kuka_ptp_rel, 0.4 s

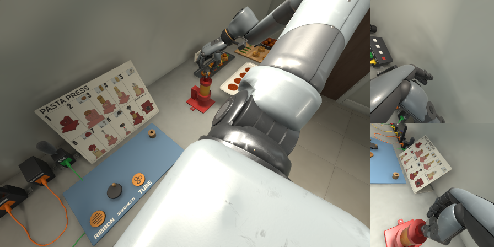R joints 22 126 -84 89 13 51 65, 343 -625 248, 1 0 -100, 87 49 1, 20, tips 19 28 123, 25 61 124, 6 68 124, -14 43 56. L joints -18 50 37 127 -88 47 -94, 475 281 495, 50 -87 4, -82 -45 36, 96, tips 17 13 122, 29 -106 123, 6 -107 125, -18 -107 121. Torso joints 759. Base. Head -56 55. Camera 90 -59 683, 32 -47 -82, -83 -56 0

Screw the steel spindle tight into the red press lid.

R: PTP_REL {A1 0.05, A2 0.23, A3 -0.05, A4 0.30, A5 0.04, A6 -0.10, A7 -0.06}
R: GRIP(39.5)
R: SET_thumb({thumb_x -1.0, thumb_y -7.6, thumb_z 0.1})
R: SET_index({index_x 1.2, index_y 13.5, index_z 0.1})
R: SET_middle({middle_x 0.0, middle_y 6.3, middle_z 0.1})
R: SET_ring({ring_x -0.1, ring_y -2.8, ring_z 7.5})
L: PTP_REL {A1 -0.08, A2 -0.14, A3 0.09, A4 -0.05, A5 0.17, A6 0.07, A7 -0.23}
